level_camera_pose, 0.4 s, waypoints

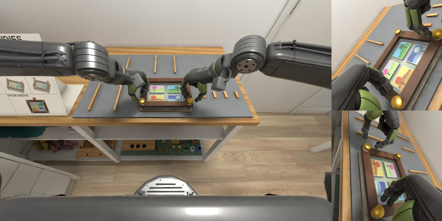R 99 359 326, 0 100 0, -80 1 60, 29, tips 15 25 125, 24 69 125, 6 69 125, -10 40 66, -22 39 60. L -98 357 330, 0 100 -1, -46 -1 -89, 29, tips 15 -24 124, 24 -69 125, 6 -69 125, -10 -41 66, -22 -38 59. Base. Head 0 54. Camera 455, 0 81 59, 100 0 0
R525590331500600500420501560029t500500500i500500500m500500500r500500500l500500500 L476589333500600499454499411029t500500500i500500500m500500500r500500500l500500500 B500500500 E500500

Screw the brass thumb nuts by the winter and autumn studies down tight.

Rm500501500r500501499l501500499 L476590332500600499462499408029m499500500r500500499 B501500500 E501500
